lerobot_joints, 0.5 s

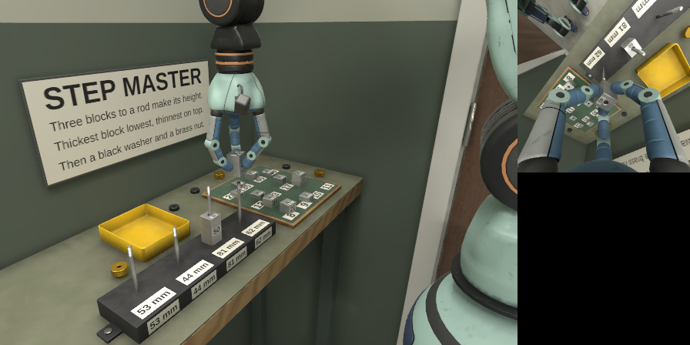R joints -5 4 118 -1 50 -9, 377 32 139, 0 -1 -100, 97 25 0, 21, tips 0 -16 145, 18 10 146, -17 9 146. Torso joints 271. Base. Camera 12 482 354, 54 -75 -38, -82 -58 -1
{"j1.pos": -5.0, "j2.pos": 4.2, "j3.pos": 117.9, "j4.pos": -1.4, "j5.pos": 49.9, "j6.pos": -8.9, "grip.pos": 15, "thumb_x.pos": 0.0, "thumb_y.pos": -16.0, "thumb_z.pos": 145.3, "index_x.pos": 18.4, "index_y.pos": 9.8, "index_z.pos": 146.3, "middle_x.pos": -16.8, "middle_y.pos": 9.4, "middle_z.pos": 145.7, "t1.pos": 271.2, "forward.pos": 0.0, "left.pos": 0.0, "turn_left.pos": 0.0}

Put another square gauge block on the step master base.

{"j1.pos": -5.0, "j2.pos": 4.8, "j3.pos": 117.9, "j4.pos": -0.9, "j5.pos": 49.3, "j6.pos": -9.3, "grip.pos": 5, "thumb_x.pos": 0.0, "thumb_y.pos": -10.6, "thumb_z.pos": 143.0, "index_x.pos": 5.1, "index_y.pos": 4.4, "index_z.pos": 139.8, "middle_x.pos": -4.8, "middle_y.pos": 7.4, "middle_z.pos": 140.7, "t1.pos": 271.3, "forward.pos": -0.1, "left.pos": 0.2, "turn_left.pos": 0.0}
